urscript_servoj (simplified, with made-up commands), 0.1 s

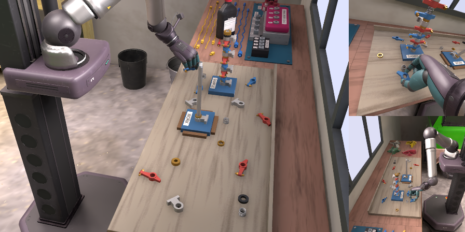R joints -42 61 29 100 79 -59 -5, 389 421 73, 18 33 -93, 88 -48 0, 10, tips 15 29 124, 15 63 125, 7 44 63, -10 42 57, -22 41 52. Torso joints 704. Base. Camera 661 -987 864, -20 78 -59, 97 24 0
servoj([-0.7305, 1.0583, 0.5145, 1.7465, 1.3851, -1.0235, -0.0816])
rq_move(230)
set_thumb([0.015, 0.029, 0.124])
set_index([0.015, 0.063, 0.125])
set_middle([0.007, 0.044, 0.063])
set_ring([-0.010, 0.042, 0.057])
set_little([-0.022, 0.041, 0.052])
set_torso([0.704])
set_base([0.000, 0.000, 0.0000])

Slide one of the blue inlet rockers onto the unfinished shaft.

servoj([-0.7134, 0.9829, 0.5598, 1.7386, 1.5675, -1.1215, -0.0981])
rq_move(255)
set_thumb([0.017, 0.044, 0.120])
set_index([0.018, 0.048, 0.121])
set_ring([-0.010, 0.041, 0.057])
set_little([-0.021, 0.041, 0.052])
